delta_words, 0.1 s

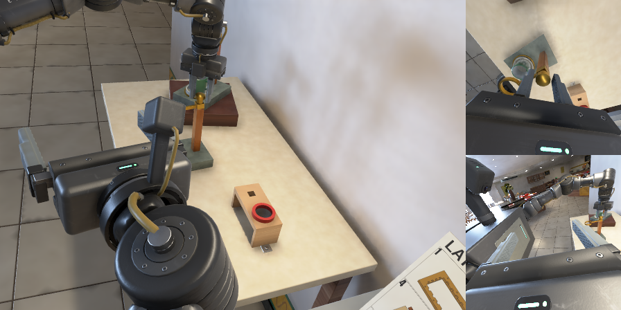R -117 253 345, -54 7 84, 84 5 53, 110. L -17 550 971, 0 100 0, 95 0 -30, 36. Base. Camera 1567, 8 61 79, 99 -13 0

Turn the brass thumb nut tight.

R right 0 L left 1 down 1 ccw 29 B500500500
